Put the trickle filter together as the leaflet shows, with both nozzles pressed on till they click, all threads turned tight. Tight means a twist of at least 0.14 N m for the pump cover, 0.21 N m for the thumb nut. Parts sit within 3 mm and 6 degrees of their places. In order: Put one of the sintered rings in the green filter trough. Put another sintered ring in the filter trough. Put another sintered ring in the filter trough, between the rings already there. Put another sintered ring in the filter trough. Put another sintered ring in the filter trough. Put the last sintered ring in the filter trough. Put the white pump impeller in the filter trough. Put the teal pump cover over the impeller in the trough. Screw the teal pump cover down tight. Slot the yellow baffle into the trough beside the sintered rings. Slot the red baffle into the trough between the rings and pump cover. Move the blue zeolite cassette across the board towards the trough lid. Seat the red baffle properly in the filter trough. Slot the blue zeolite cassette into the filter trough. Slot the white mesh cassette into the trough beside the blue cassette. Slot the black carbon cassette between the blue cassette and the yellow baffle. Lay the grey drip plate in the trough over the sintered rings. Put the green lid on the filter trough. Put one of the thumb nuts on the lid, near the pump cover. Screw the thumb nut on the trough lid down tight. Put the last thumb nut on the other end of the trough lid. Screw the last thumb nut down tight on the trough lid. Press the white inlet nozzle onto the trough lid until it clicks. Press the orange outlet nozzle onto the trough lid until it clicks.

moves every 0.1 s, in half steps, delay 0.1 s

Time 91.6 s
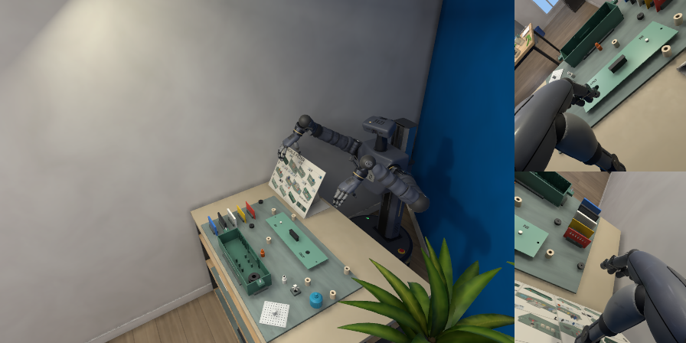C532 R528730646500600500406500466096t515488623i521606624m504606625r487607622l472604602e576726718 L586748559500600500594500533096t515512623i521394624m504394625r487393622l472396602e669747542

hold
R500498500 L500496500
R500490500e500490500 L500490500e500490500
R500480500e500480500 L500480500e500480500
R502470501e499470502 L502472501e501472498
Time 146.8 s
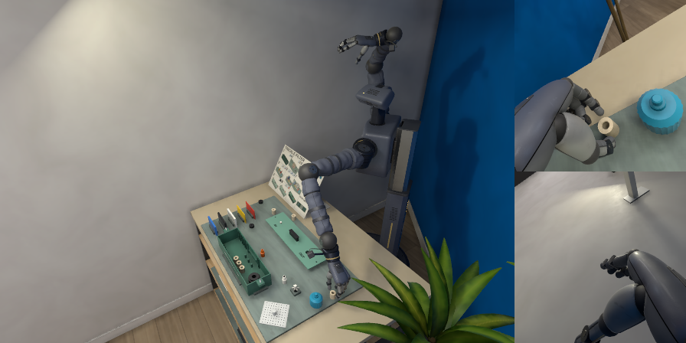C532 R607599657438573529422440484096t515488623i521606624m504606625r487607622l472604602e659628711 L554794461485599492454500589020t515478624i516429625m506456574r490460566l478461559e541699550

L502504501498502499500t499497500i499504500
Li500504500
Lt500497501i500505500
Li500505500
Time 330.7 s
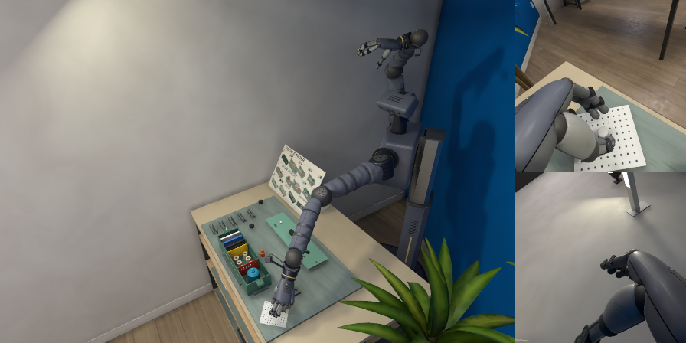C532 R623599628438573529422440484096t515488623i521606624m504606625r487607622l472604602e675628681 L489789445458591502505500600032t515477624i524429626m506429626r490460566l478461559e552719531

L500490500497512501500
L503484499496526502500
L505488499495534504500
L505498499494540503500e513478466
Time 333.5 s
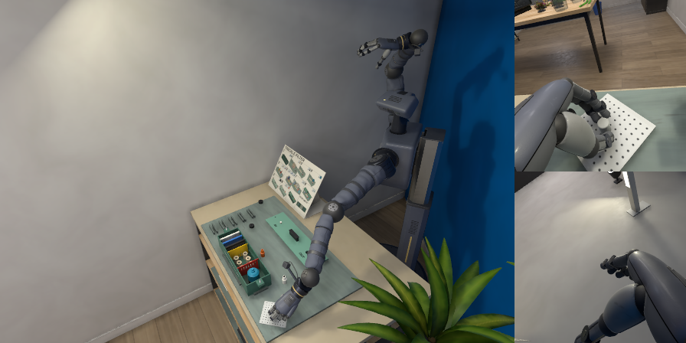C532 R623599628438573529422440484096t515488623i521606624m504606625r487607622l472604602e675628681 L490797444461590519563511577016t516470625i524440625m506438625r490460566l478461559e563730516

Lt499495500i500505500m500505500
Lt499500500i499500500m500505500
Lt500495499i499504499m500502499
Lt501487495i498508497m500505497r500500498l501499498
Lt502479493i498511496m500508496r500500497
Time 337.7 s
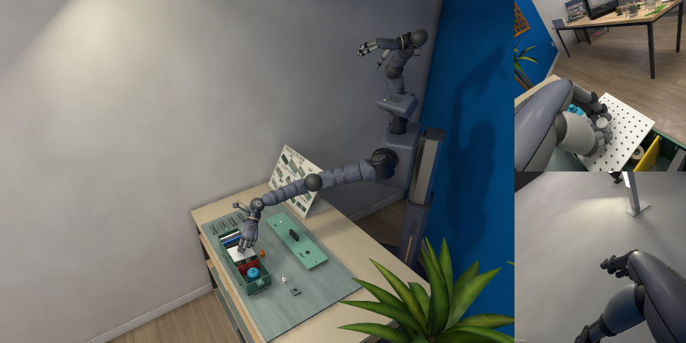C532 R623599628438573529422440484096t515488623i521606624m504606625r487607622l472604602e675628681 L455773513461590478503525597009t515467624i524444625m506442625r490457556l478458551e550730576

L502512501
L500512500
L502512501
L506508501
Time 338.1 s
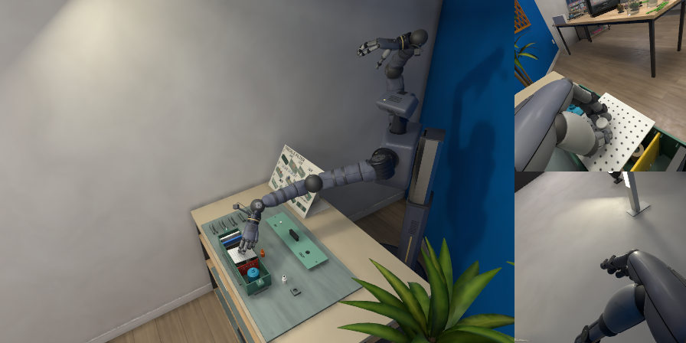C532 R623599628438573529422440484096t515488623i521606624m504606625r487607622l472604602e675628681 L455776513461590479502524597009t515467624i524444625m506442625r490457556l478458551e550732575

L507504504
L503504502503498495500
L500506500503498490500
L497506498504498489500
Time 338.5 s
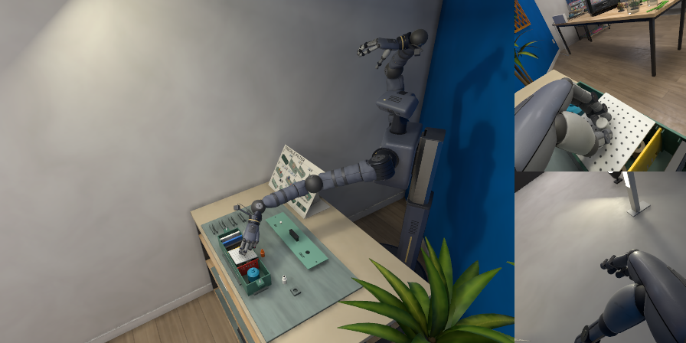C532 R623599628438573529422440484096t515488623i521606624m504606625r487607622l472604602e675628681 L456778513463590479501523597009t515467624i524444625m506442625r490457556l478458551e550732576

L496506500505500491500
L495504501505500496500
L497504505504500500500
L499504502507500504500
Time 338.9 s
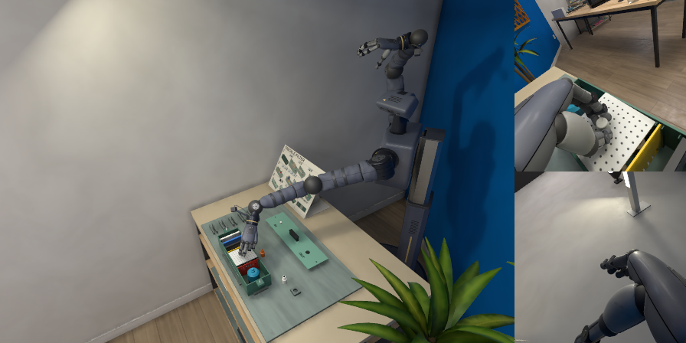C532 R623599628438573529422440484096t515488623i521606624m504606625r487607622l472604602e675628681 L455779513468593482502520598009t515467624i524444625m506442625r490457556l478458551e549730569

L500506500509500505500
L500508500510500503500
L501510498510500503500
L501514498509502505500
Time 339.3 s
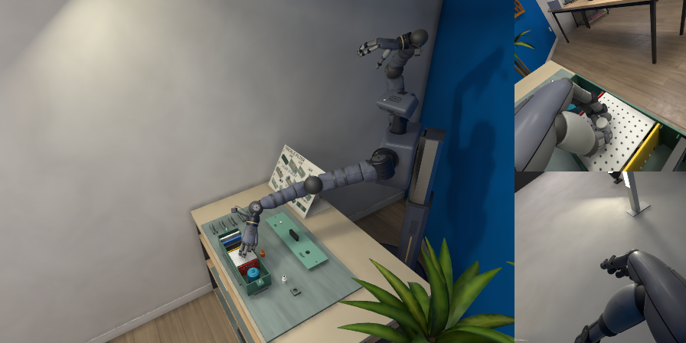C532 R623599628438573529422440484096t515488623i521606624m504606625r487607622l472604602e675628681 L455781513466593487501514599009t515466624i524444625m506441625r490457556l478458551e549730569

L501516498507500504500
L501514498503500502500
L503512499
L502512501
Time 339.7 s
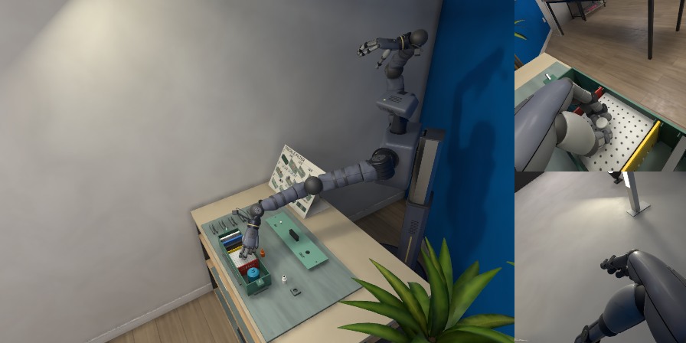C532 R623599628438573529422440484096t515488623i521606624m504606625r487607622l472604602e675628681 L455784513463593492501510600009t515466624i524444625m506441625r490457556l478458551e549730569

L500510500
L500506500
hold
hold
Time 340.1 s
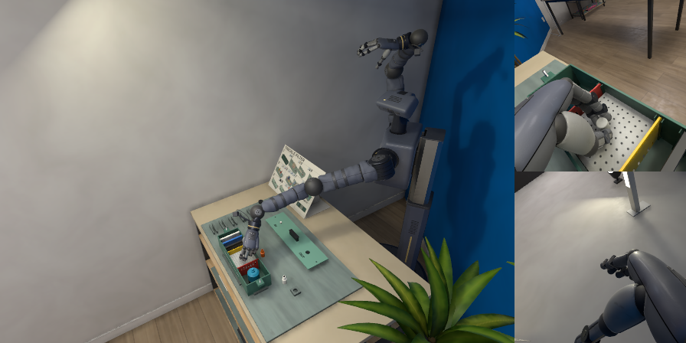C532 R623599628438573529422440484096t515488623i521606624m504606625r487607622l472604602e675628681 L455786513463593492501510600009t515467624i524444625m506442625r490457556l478458551e549732569

Lt501490497i499505498m500505498
Lt500501500i500501500m500501500
Lt500502500i500499500m500498500
Lt500502500i500497500m500497500
Lt500503500i500496500m500496500
Lt500504500i500492500m500495500r500501502l500501501
Lt500505500i499494500r501503503l501503503
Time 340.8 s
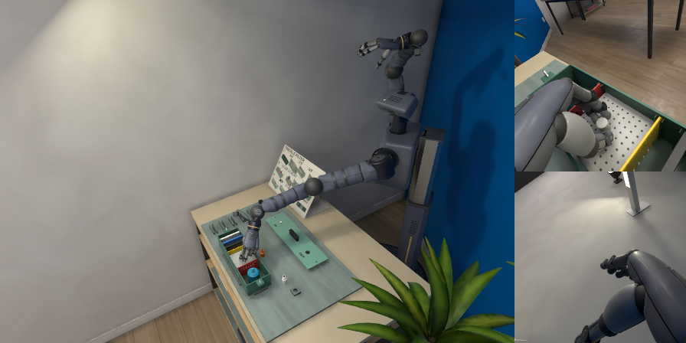C532 R623599628438573529422440484096t515488623i521606624m504606625r487607622l472604602e675628681 L455786513463593492501510600016t515470624i525439626m506438625r490457556l478458551e549732569

Lr500502506l500501504
Lr500501504l500501503
Lr500500503l501501506
Lr500500502
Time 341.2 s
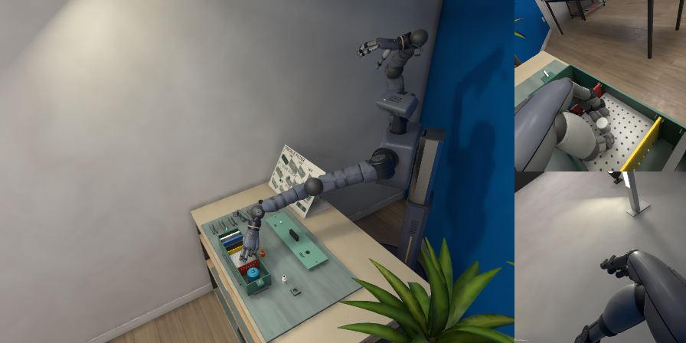C532 R623599628438573529422440484096t515488623i521606624m504606625r487607622l472604602e675628681 L455786513463593492501509600024t515473624i524434626m506435625r490460562l478461556e549732569

Lr500500502
L500494500t499502501r500500502
L500484500r500500502
L500474500t500498500r500500502
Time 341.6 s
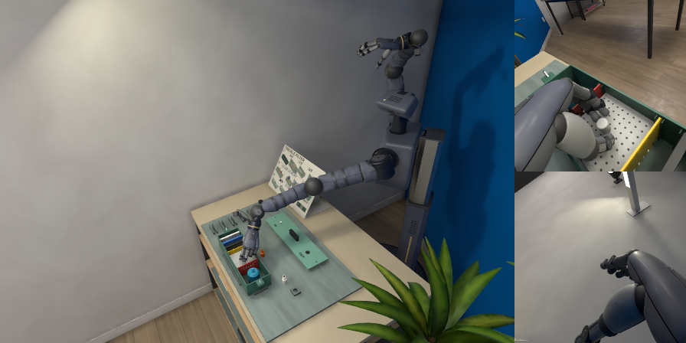C532 R623599628438573529422440484096t515488623i521606624m504606625r487607622l472604602e675628681 L455784513463593492502509600026t515475625i524434626m506435625r490460564l479461559e549731569

L500468500
L500466500r500500501
L500468500e497482512
L502478501t500499500e497482512
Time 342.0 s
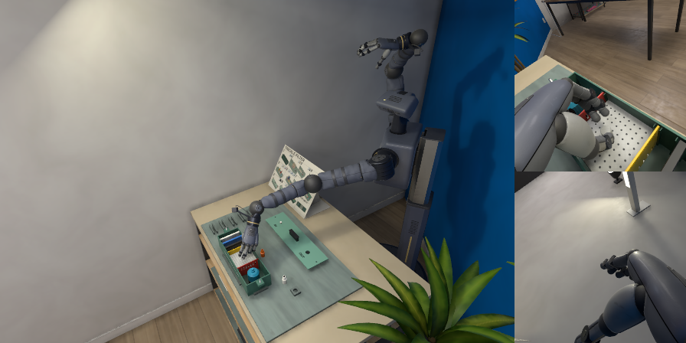C532 R623599628438573529422440484096t515488623i521606624m504606625r487607622l472604602e675628681 L455778513463593492501509600023t515473624i524434626m506435625r490460566l479461559e548728572

hold
L500498500
L501500498
hold
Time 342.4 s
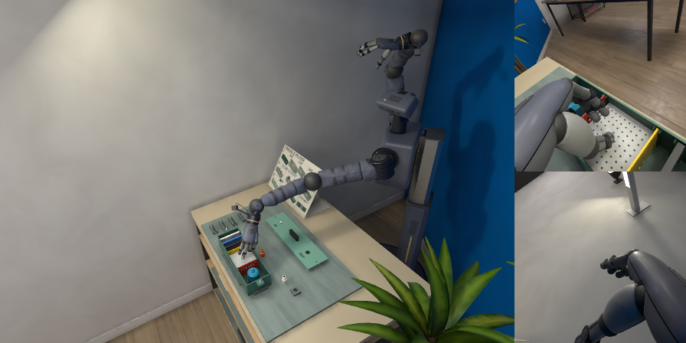C532 R623599628438573529422440484096t515488623i521606624m504606625r487607622l472604602e675628681 L455776513463593492501510600022t515472624i524434626m506435625r490460566l479461559e548726573

hold
hold
Le495480504
Le492466505
Le494468503
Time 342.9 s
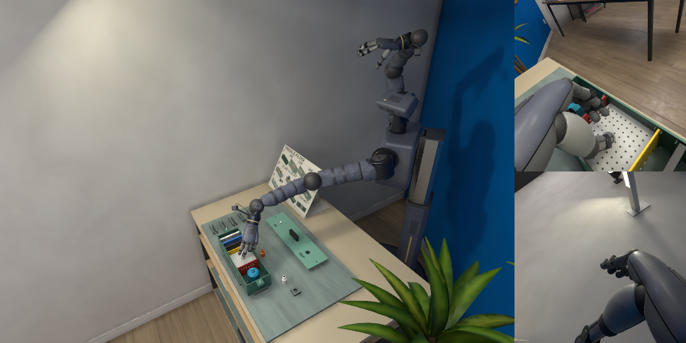C532 R623599628438573529422440484096t515488623i521606624m504606625r487607622l472604602e675628681 L455776513463593492501509600022t515472624i524434626m506435625r490460566l479461559e547723573

Le496472500
Le495470497
Le496470495
Le495474492
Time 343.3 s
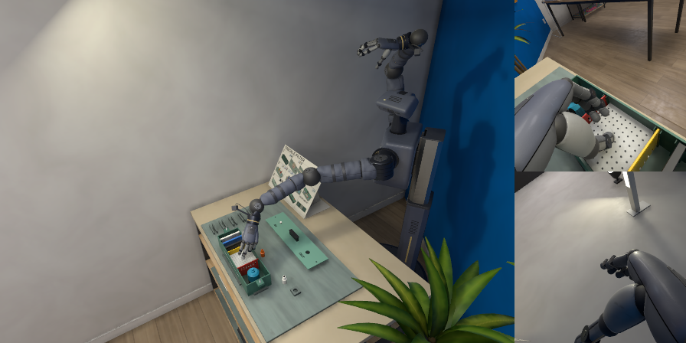C532 R623599628438573529422440484096t515488623i521606624m504606625r487607622l472604602e675628681 L455776513463593492501509600022t515472624i524434626m506435625r490460566l479461559e547718573

Le494474490
Le494474487
Le499476490
hold
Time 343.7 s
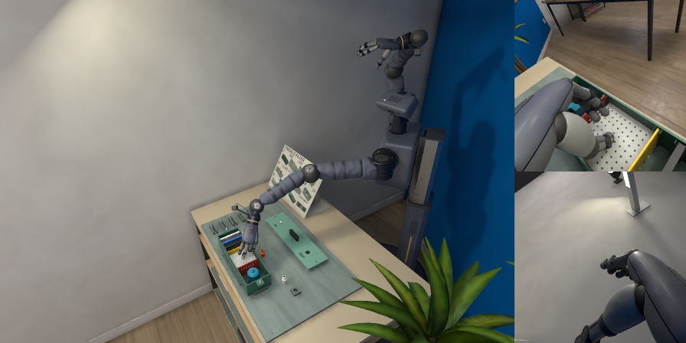C532 R623599628438573529422440484096t515488623i521606624m504606625r487607622l472604602e675628681 L455776513463593492501509600022t515472624i524434626m506435625r490460566l479461559e546712571

hold
L501500498
hold
hold
L514492508505502491500
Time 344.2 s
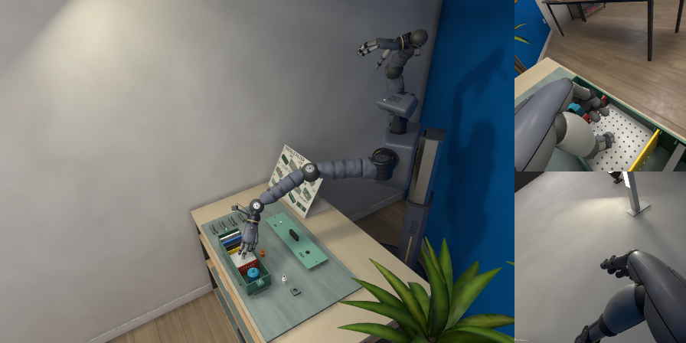C532 R623599628438573529422440484096t515488623i521606624m504606625r487607622l472604602e675628681 L455776513463593492502509600022t515472624i524434626m506435625r490460566l479461559e545711571

L530484516511504481500t500504500i500496500m500496500e501460514
L538486522517510475500t500506500i500494500m500494500e502454513
L541496522520514475500e501460505
L542502520521518476500e502460501
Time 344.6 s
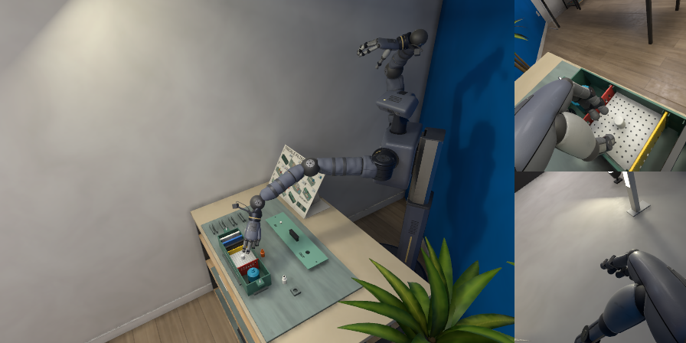C532 R623599628438573529422440484096t515488623i521606624m504606625r487607622l472604602e675628681 L462774517476597502507500600031t515476624i524430626m506430625r490460566l479461559e546704573

L542504520520520477500e500464500
L541506522520520477500e503470499
L542508523519522479500e502472497
L542508523520524482500e504472498
